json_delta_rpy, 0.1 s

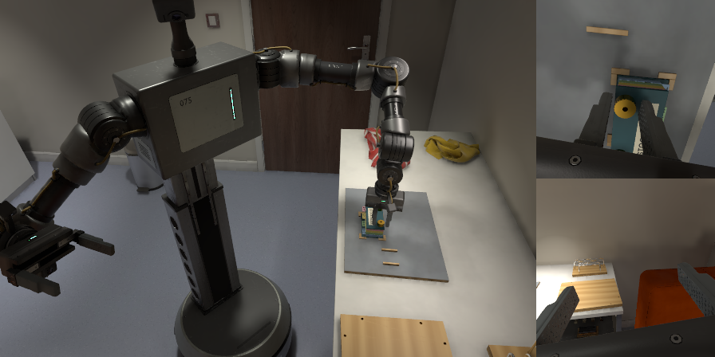R 433 -449 1304, 87 49 -7, 49 -83 27, 110. L 494 356 922, 0 0 -100, -84 -54 0, 31. Base. Camera 974 -445 1778, -64 48 -60, 64 77 -7

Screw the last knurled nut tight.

{"left": {"rotation": {"roll": 0.0, "pitch": 0.0, "yaw": 13.1}}}
